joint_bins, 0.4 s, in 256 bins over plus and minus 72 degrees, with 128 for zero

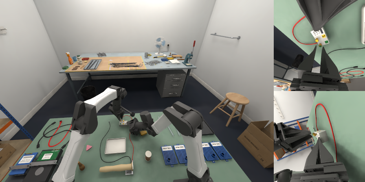R joints 32 26 133 -39 56 -108, 446 16 31, 32 86 -41, -13 -39 -91, 0. L joints 28 48 51 79 99 76, 466 69 52, 11 13 -99, -74 67 0, 19. Camera -72 -7 664, 82 -7 -56, -8 -100 0

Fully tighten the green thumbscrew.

128 128 128 128 128 128 0 128 127 135 124 128 130 64
